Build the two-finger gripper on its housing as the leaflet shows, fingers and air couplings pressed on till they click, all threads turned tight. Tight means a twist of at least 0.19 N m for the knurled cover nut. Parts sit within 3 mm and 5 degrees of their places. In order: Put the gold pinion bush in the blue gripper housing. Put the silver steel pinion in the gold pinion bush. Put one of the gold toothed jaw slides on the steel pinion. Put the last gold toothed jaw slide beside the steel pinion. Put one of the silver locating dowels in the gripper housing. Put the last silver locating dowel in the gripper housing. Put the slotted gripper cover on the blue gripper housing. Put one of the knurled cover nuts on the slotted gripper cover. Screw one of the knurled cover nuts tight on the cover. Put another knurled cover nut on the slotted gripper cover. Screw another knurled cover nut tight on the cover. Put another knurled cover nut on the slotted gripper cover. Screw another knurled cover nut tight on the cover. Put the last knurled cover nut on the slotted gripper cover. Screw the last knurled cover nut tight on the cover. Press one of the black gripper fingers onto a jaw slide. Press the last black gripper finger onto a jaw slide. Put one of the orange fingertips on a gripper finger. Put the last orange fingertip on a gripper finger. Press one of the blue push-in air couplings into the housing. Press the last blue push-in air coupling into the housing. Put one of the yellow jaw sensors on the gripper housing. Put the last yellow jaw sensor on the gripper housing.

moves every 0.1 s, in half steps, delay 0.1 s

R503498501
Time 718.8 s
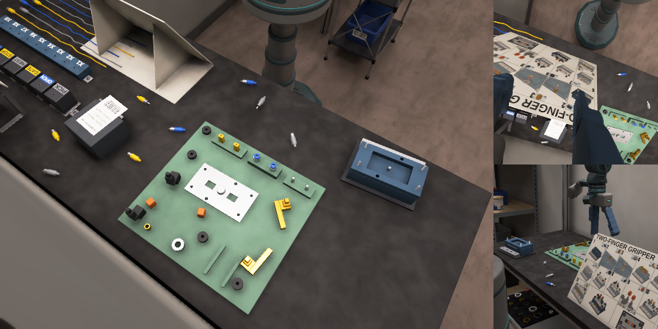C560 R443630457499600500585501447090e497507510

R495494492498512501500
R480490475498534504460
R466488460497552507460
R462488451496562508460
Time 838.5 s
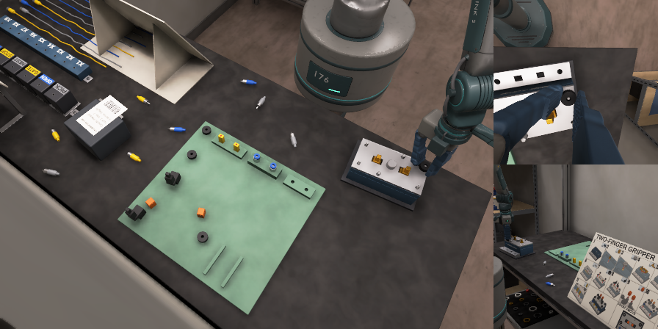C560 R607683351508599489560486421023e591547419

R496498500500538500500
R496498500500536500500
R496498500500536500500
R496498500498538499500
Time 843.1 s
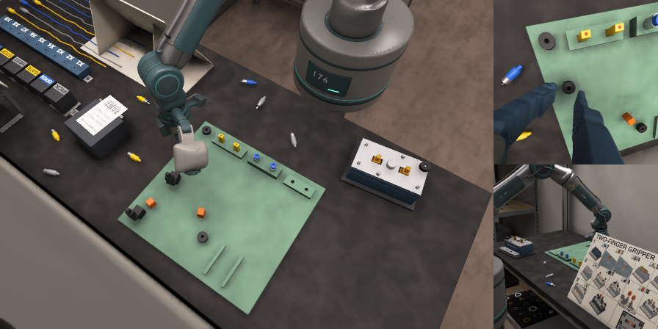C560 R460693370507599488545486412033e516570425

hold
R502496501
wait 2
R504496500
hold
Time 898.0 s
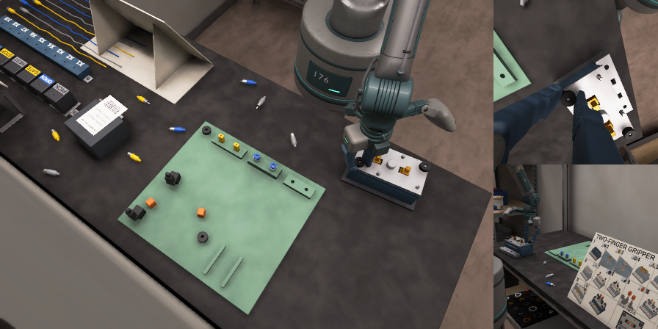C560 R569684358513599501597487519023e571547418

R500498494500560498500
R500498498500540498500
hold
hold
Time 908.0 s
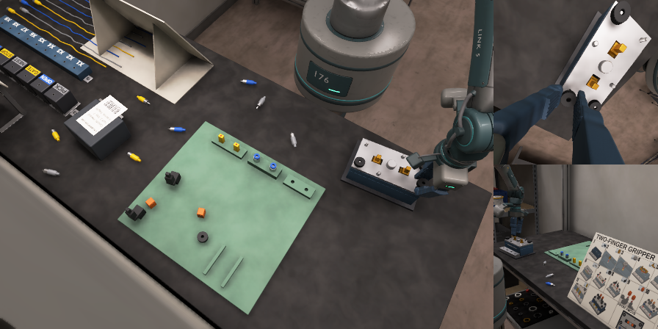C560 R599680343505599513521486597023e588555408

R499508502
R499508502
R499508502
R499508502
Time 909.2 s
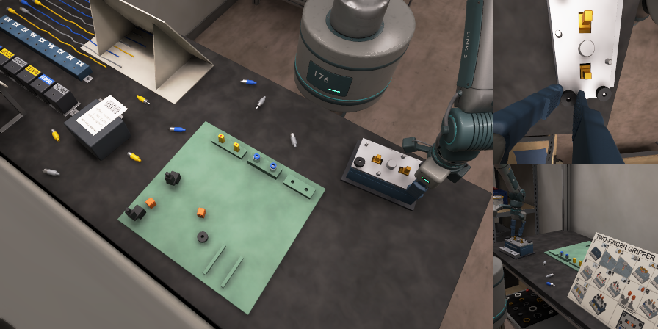C560 R601683342512599507579486560023e587555408

R501500487499618497500
R498500487498618498500
R496500488500616498500
R493500487500616498500
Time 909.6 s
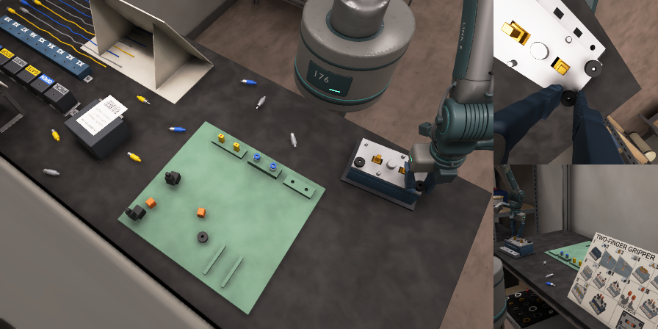C560 R601683340513599495597486482023e587553410

R491500491497614499500
R488500491497612500500
R487500494498612499500
R486500497498610499510
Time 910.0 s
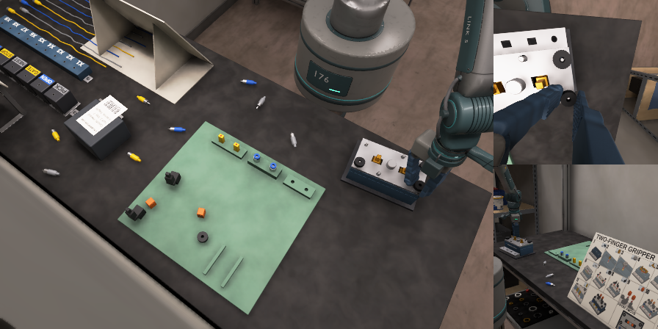C560 R600683338506599487554485417023e588551412

R490500499498576499503
hold
R504494506500474500500
R512486506502426498500
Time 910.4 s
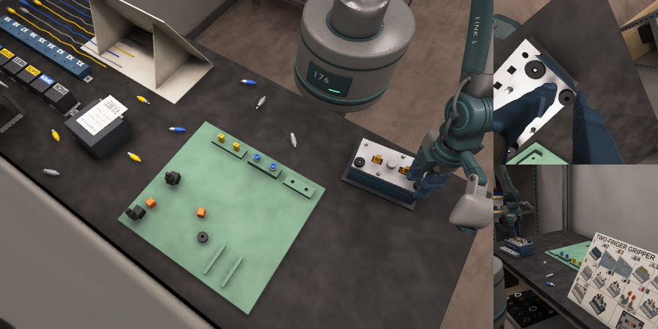C560 R597684336499599485504485401032e589551412

R514482503502398498500
R513486507500388498504
R515492511498386499500
R514494515500386500500
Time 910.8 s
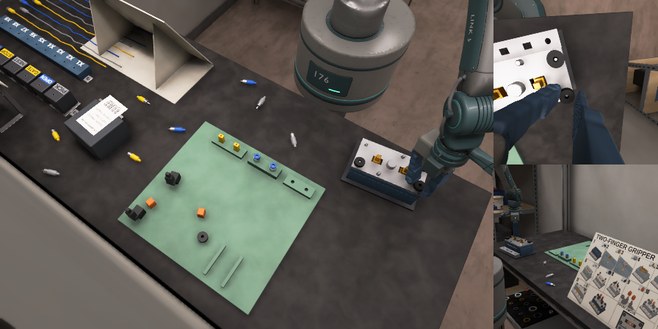C560 R600681337508599488561486422026e588551412

R510498516501386499500
R505498518502384499500
R499498520499384498500
R497496521500386500500
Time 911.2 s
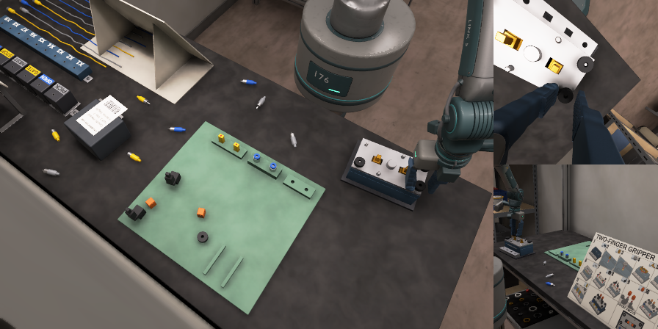C560 R602681340513599498599487491030e587552411

R493498520500386500500
R491498518502386501503
R489498517502386501500
R486498515500386500500
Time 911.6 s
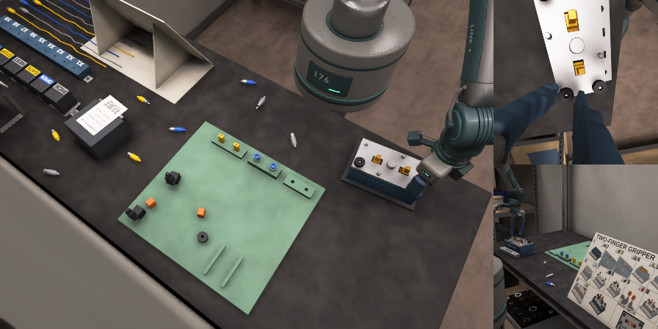C560 R601681343510599508575487565031e588554409

R482498510500386500500
R481502506501386502500
R482506501499386502500
R484508497498386502500
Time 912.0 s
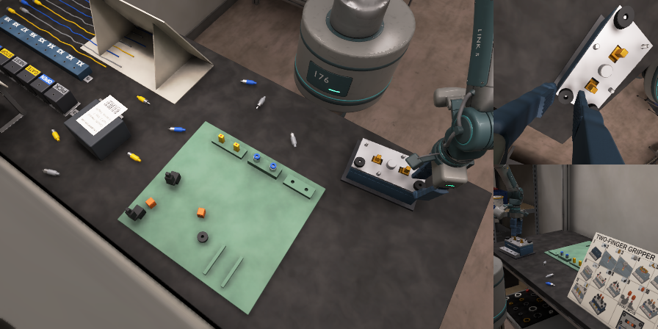C560 R598682345501599513504487599033e589555408

R484504496500386502500
R485504493499388502467
R491502492499416502500
R498498496499458502500
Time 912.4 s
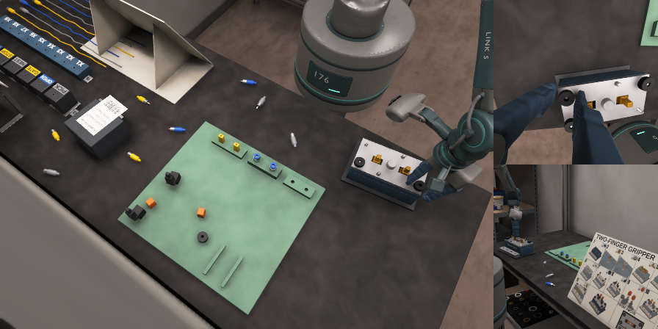C560 R595683343491599509431487571032e591556407

R500496503
hold
hold
R503496508500548500500
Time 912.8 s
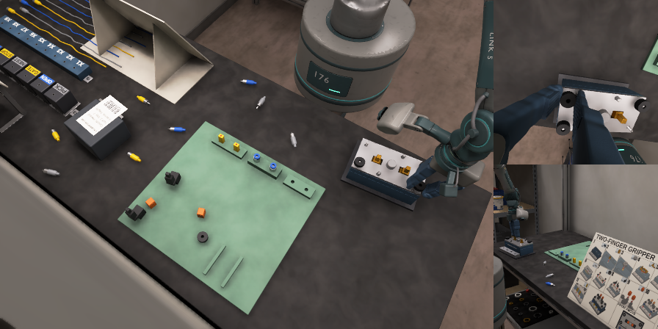C560 R595684342488599507418486556023e592556408

R507498512500596500500
R510498513501620499500
R512498511501618498500
R512498507501618498500
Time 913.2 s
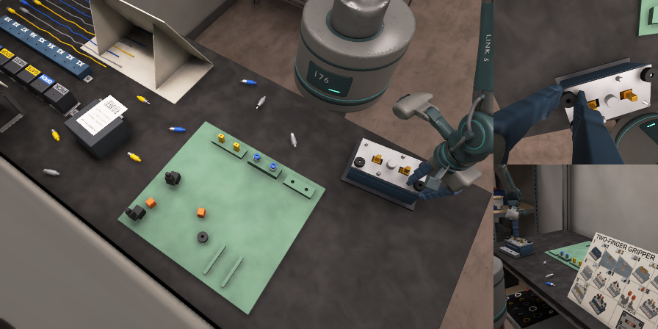C560 R596684343494599512458487590023e591556407

R513498504500620498500
R514498502500620498500
R512498499500620498500
R512498497501620497500
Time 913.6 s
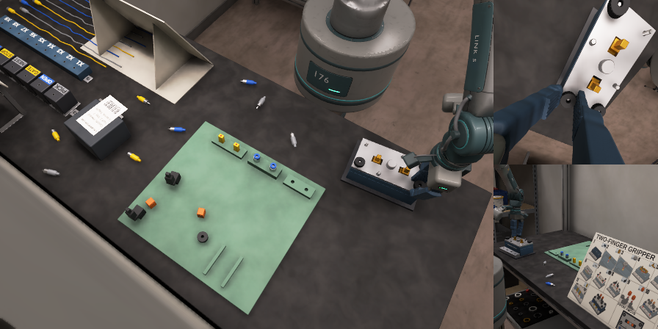C560 R599684344505599512539487591023e588556407

R511498494500618497500
R508498494501618498500
R506498492501618498500
R503498490501620498500
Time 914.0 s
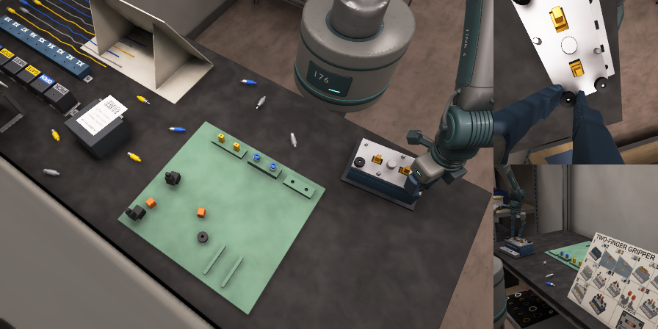C560 R601684342512599504594487532023e587554408

R501498490500620498500
R497498490500618498500
R495498491499618498500
R493498493499616498500
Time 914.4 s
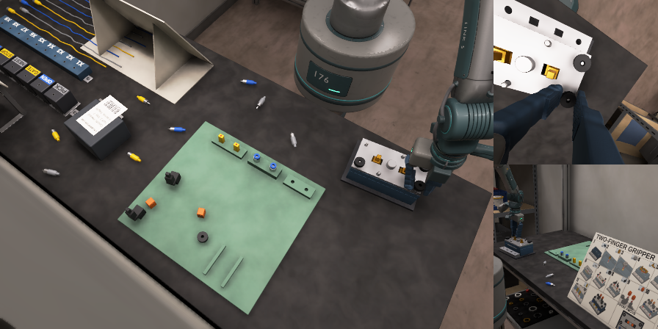C560 R601684339511599493586487451023e587552411

R490498496499614499500
R489498498498614499500
R487498499498614499500
R487498502498614500500
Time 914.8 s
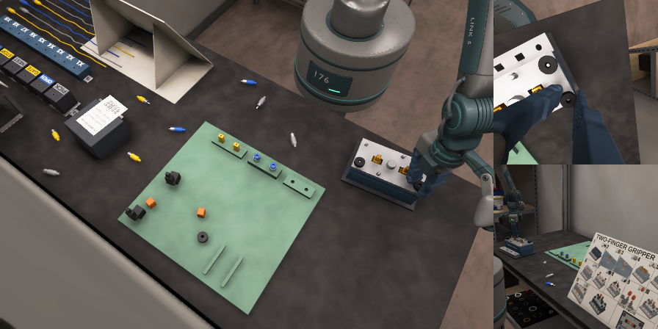C560 R599684337503599487524486404023e589552412

R488498504498612500500
R487498507500614500500
R489498509500616500510
R491498509498586501506
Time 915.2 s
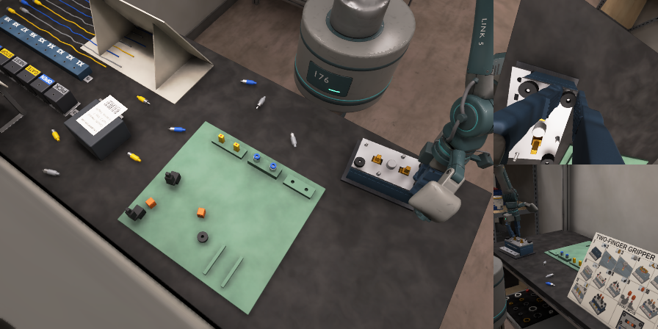C560 R596684337493599488447486416023e591552411

R497498506499540501500
hold
R500498504
R500494500500464500500
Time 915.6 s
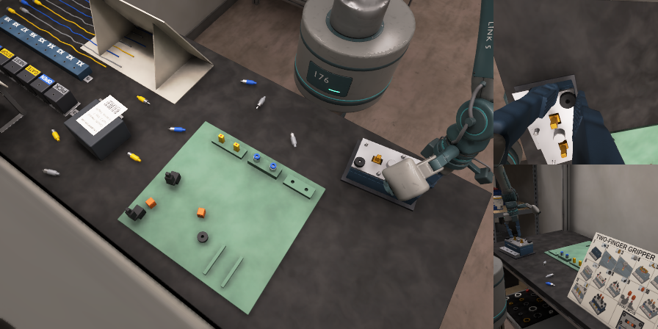C560 R595684338488599491419485443029e592553411

R503488495500420500500
R506484492500390500500
R512486492500382500500
R516492495500384500500
